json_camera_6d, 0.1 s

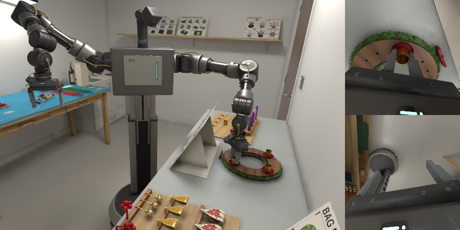R -582 -48 1022, -3 94 35, -99 3 -16, 110. L 319 227 1116, -3 94 35, -37 -34 87, 28. Base. Camera 645, 3 -94 -35
{"right": {"position": [-0.582, -0.048, 1.022], "rotation": [0.160, 0.349, -0.923, -0.987, 0.027, -0.161], "gripper": 0.110}, "left": {"position": [0.319, 0.227, 1.116], "rotation": [-0.930, 0.099, -0.354, -0.366, -0.338, 0.867], "gripper": 0.028}, "base": [0.000, 0.000, 0.000]}

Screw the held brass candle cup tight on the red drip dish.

{"right": {"position": [-0.583, -0.048, 1.021], "rotation": [0.160, 0.349, -0.923, -0.987, 0.026, -0.161], "gripper": 0.110}, "left": {"position": [0.319, 0.226, 1.115], "rotation": [-0.993, -0.071, 0.095, 0.114, -0.346, 0.931], "gripper": 0.038}, "base": [0.000, 0.000, 0.000]}
